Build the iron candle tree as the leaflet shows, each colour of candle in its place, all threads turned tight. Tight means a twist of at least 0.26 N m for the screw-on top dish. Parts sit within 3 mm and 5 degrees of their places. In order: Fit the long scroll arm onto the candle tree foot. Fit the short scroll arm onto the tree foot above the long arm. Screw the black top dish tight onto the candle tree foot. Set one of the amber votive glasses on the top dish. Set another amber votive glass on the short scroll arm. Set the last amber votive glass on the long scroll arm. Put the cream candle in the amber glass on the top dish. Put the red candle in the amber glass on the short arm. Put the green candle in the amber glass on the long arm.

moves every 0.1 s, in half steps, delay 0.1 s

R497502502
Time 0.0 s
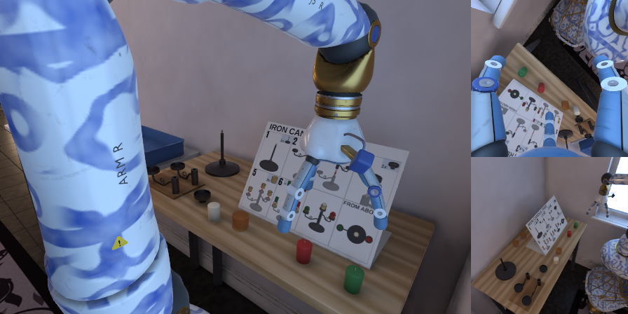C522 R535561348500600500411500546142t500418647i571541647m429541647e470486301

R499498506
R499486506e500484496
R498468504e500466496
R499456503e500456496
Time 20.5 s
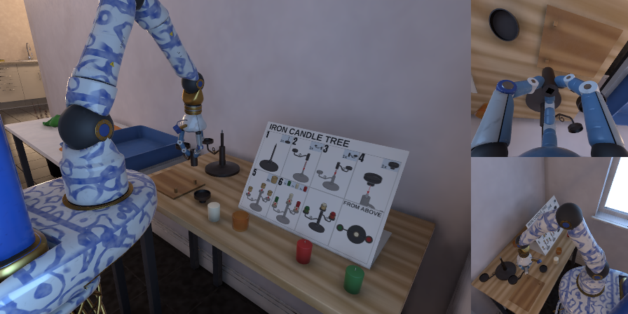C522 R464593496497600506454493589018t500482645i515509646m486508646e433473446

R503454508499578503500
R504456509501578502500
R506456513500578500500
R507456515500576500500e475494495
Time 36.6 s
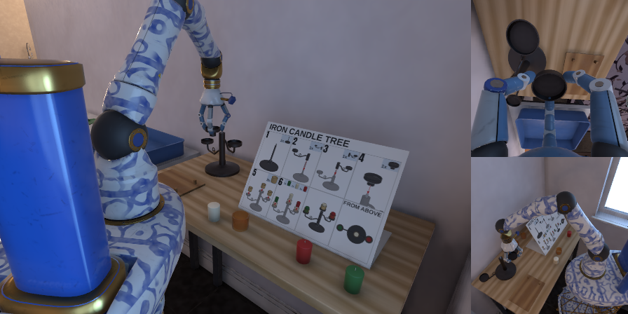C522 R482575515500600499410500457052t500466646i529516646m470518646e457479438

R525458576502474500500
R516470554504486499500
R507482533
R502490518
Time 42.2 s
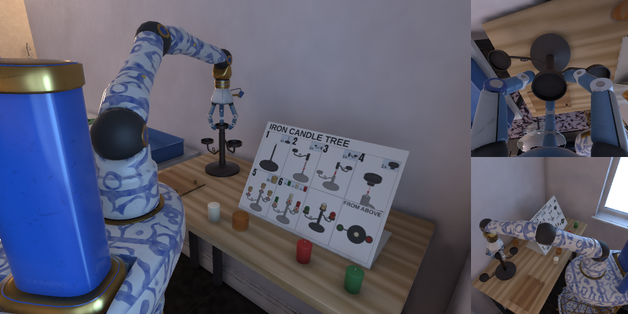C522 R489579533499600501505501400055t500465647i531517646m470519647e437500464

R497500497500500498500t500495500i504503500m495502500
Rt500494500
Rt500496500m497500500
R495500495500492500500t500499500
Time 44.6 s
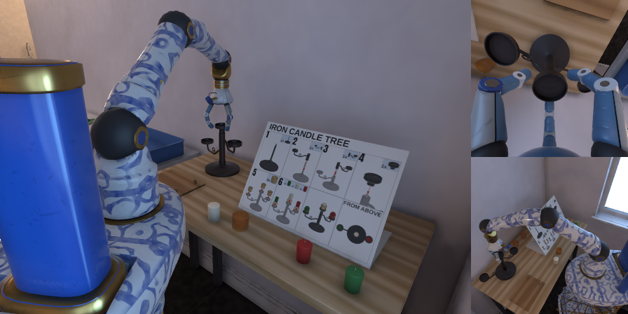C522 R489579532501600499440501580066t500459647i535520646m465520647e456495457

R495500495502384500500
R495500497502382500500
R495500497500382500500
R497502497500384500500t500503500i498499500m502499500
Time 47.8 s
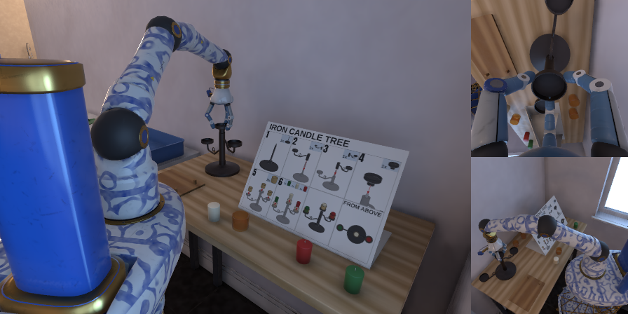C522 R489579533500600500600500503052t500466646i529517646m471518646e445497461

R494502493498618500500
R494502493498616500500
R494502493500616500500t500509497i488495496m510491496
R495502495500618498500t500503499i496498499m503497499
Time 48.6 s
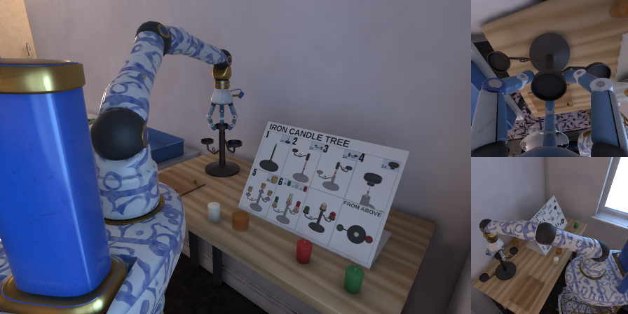C522 R489579532500600500501500400055t500463647i531517646m470519646e438500464

Rt500495500i504503500m496502500
Rt500496500
Rm497501500
R495500495500492500500e524526515
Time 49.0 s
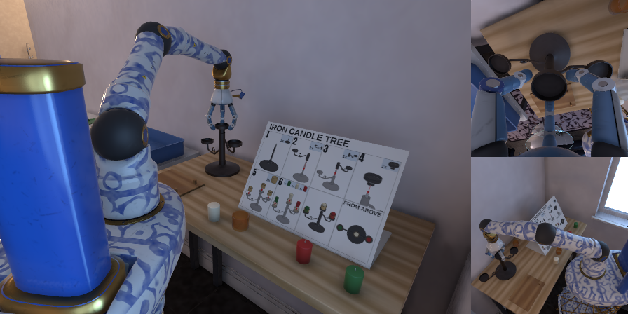C522 R489579533500600500499500400063t500459647i534519646m466520646e438501465

R495500495502452500500
R497500497502408498500
R499500496500388498500
R497502497500384500500
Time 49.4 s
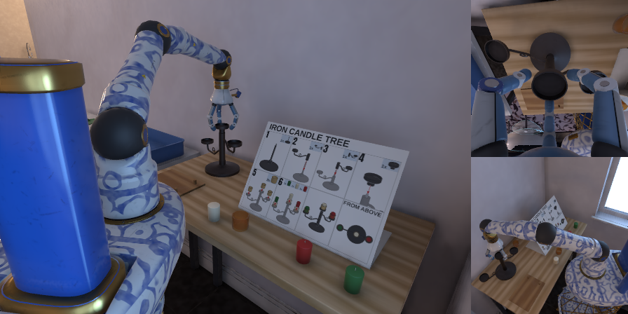C522 R489579532500600500533500406065t500459647i535520646m465520646e438500464

R495500497502382500500
R495498497502384500500
R497500495500384500500
R497502497500384500500
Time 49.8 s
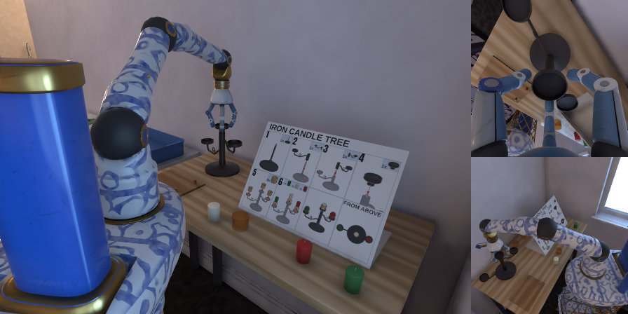C522 R489579532500600500593500463065t500459647i535520646m465520646e443498462

R497500497500382500500
R495500497500382500500
R495502497500382500500
R495502495500384500500
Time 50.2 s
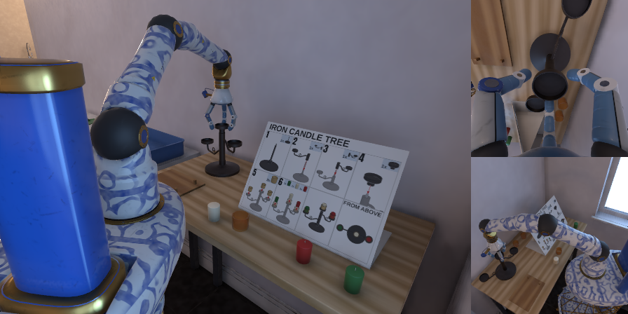C522 R489579533500600499588500547065t500459647i535520646m465520646e447496461

R497500495500384500500
R497500497500384500500
R497500497500382500500
R495502497500382500500
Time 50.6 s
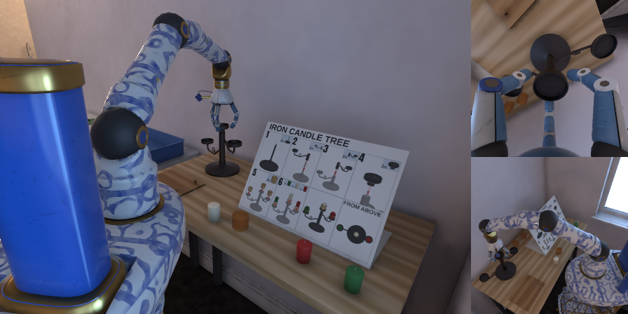C522 R489579532501600499522501598065t500459647i535520646m465520646e452495459

R495502495500384502500
R495500497500384502500
R497500497502384500500
R497502497502382500500e532526507
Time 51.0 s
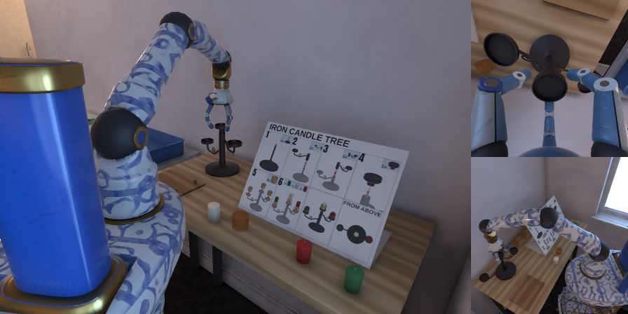C522 R489579532500600499440501580065t500459647i535520646m465520646e456495457

R495502495500382500500
R495500495500382500500
R497500497502382500500
R497500497502384500500t500503500i498499500m502499500
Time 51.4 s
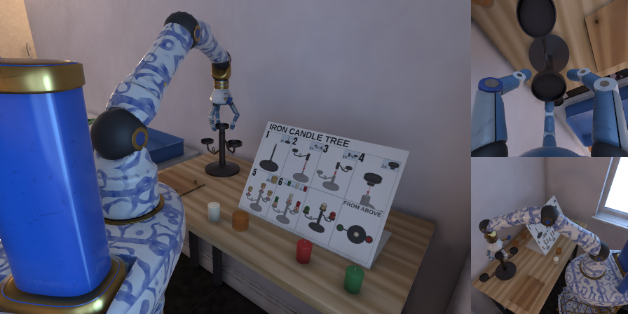C522 R489579532500600500400500506065t500459647i535520646m465520646e460495455

R495502497500384500500t500505500i496498500m504498500
R497502495500390500500t500505500
R497500497502430500500t500505500i496498500m504498500
R495500497502474500500t500502500i496498500m504498500
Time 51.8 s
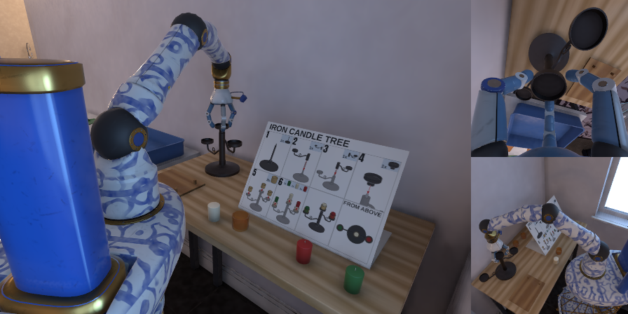C522 R489579532500600500429500430058t500463647i532519646m468519646e465496454

Rt500500499m500501500
Rt500499500i497498501m499500500
R497502495500508500500t500506499i496497499m505497499
R495502497500548500500t500511498i490494497m512493497
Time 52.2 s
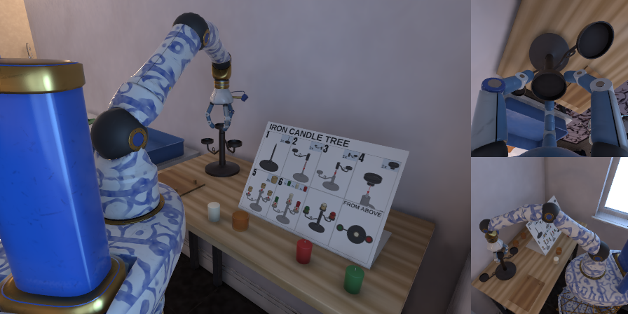C522 R489579533500600500437500422056t500463646i530517647m468518647e465495454

R495502497500592500500t500515496i485492494m517490494
R495502497500614500500
R495502497500618500500
R495502497498618500500i485493495
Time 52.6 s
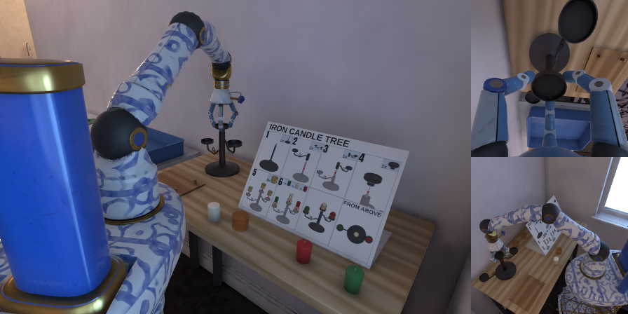C522 R489579533500600501406501467052t500466646i529516646m470518646e462495454

R495502497498618500500
R497502497498618500500
R497502497500618498500
R497502497500618498500
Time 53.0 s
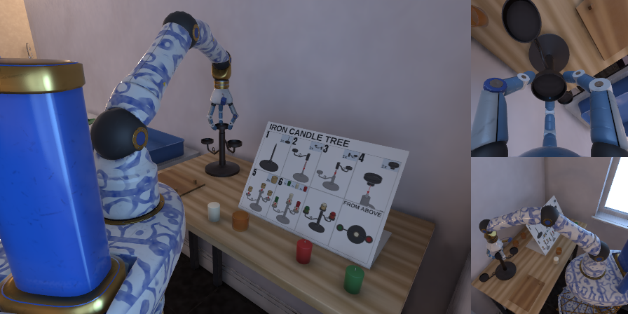C522 R489579533500600500413500550052t500466646i529516646m470518646e458495456

R497502495500618500500
R497502495500618500500
R497502495498618500500
R497502495498616500500t500511497i485493495m514488495
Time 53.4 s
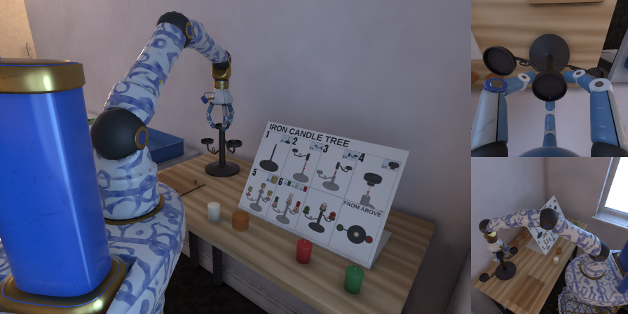C522 R489579533500600500482500598052t500467646i529517646m471519646e453495458

R497502495500616500500
R499502494500618498500
R499502494498618500500
R497502495500618500500
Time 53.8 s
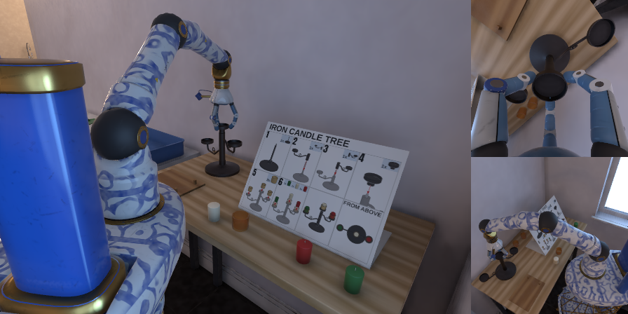C522 R489579533500600499563501578052t500467646i529517646m471519646e449496460

R496502493500618500500i484493494
R496502493498616498500
R497502495498616500500
R496502493500618500500e501536524
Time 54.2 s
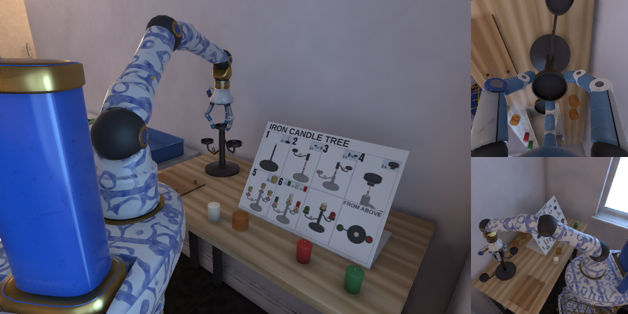C522 R489579533499600500600501504052t500466646i529517646m471518646e445497461

R496502493500618500500
R494502493498618498500
R494502493498618498500t500509497i488496496m510492496
R495502495500618500500t500503499i496499499m504497499
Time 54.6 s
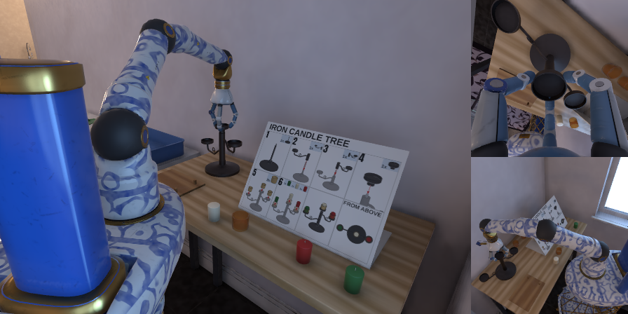C522 R489579533499600500568501426052t500466647i529516646m471518646e441499463

R495502495500610500500t500499500i501500500m500501500
R495502495500570500500i501501500m499501500
R495502495500526498500t500499500i501501500m498501500
Rt500498500i501502500
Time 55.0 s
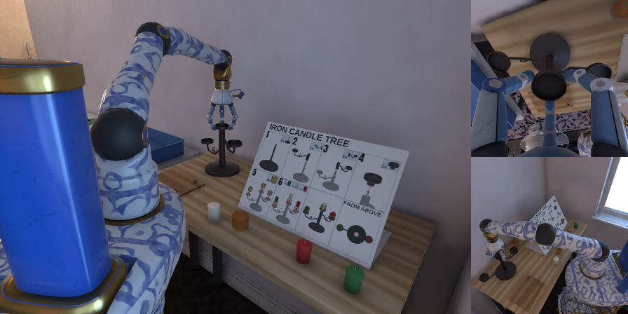C522 R489579533499600501502501400055t500464647i531516646m470519647e437501465

Rt500495500i504503500m496502500
Rt500495500i504503500m496501500
Rt500497500
R495502497500492500500
